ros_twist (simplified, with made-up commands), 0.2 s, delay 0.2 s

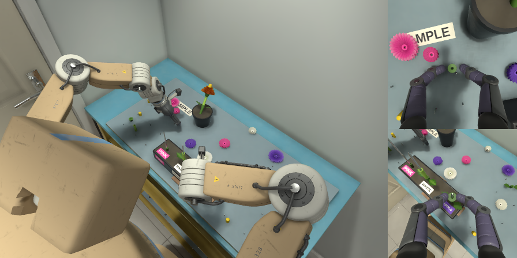R 380 4 146, 54 35 -77, 55 -84 0, 13, tips 0 -15 146, 0 14 147. L 556 293 28, 33 -10 -94, -29 -96 0, 27, tips 0 22 146, 0 -21 146. Base. Camera 26 -281 917, 47 42 -78, 63 -78 -4

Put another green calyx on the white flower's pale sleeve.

right_twist: {linear: {x: 0.000, y: 0.000, z: 0.000}, angular: {x: 0.00, y: 0.00, z: 0.00}}
right_gripper: {position: 0.000}
right_thumb: {thumb_x: 0.000, thumb_y: 0.000, thumb_z: 0.000}
right_index: {index_x: 0.000, index_y: 0.006, index_z: 0.003}
left_twist: {linear: {x: -0.002, y: -0.002, z: -0.001}, angular: {x: 0.00, y: 0.00, z: 0.00}}
left_gripper: {position: 0.026}
left_thumb: {thumb_x: 0.000, thumb_y: -0.010, thumb_z: 0.000}
left_index: {index_x: 0.000, index_y: 0.010, index_z: 0.002}
cmd_vel: {linear: {x: 0.000, y: 0.000}, angular: {z: 0.00}}
